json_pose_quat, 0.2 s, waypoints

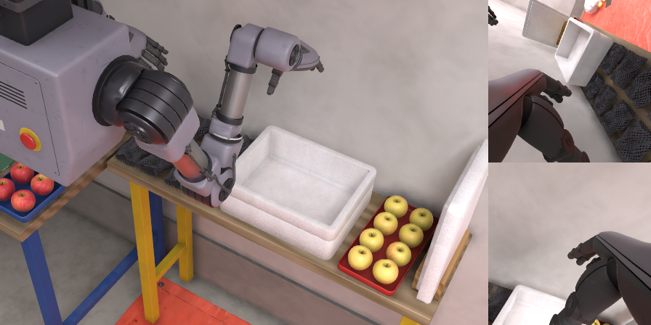R 494 -236 457, 20 23 -95, 98 -12 17, 96, tips 15 -12 123, 26 105 124, 5 106 125, -16 106 122, -40 102 103. L 527 219 281, 50 0 -87, 0 100 0, 96, tips 15 12 123, 26 -105 124, 5 -106 125, -16 -106 122, -40 -102 103. Base. Camera -651 -794 1376, 63 36 -69, 53 -85 3
{"right": {"position": [0.494, -0.236, 0.457], "rotation": [0.019, -0.732, -0.664, -0.151], "gripper": 0.096, "thumb": [0.015, -0.012, 0.123], "index": [0.026, 0.105, 0.124], "middle": [0.005, 0.106, 0.125], "ring": [-0.016, 0.106, 0.122], "little": [-0.040, 0.102, 0.103]}, "left": {"position": [0.527, 0.219, 0.281], "rotation": [0.259, 0.000, 0.966, 0.000], "gripper": 0.096, "thumb": [0.015, 0.012, 0.123], "index": [0.026, -0.105, 0.124], "middle": [0.005, -0.106, 0.125], "ring": [-0.016, -0.106, 0.122], "little": [-0.040, -0.102, 0.103]}, "base": [0.000, 0.000, 0.000]}

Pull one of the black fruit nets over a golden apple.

{"right": {"position": [0.494, -0.236, 0.448]}, "left": {"position": [0.527, 0.219, 0.272]}}
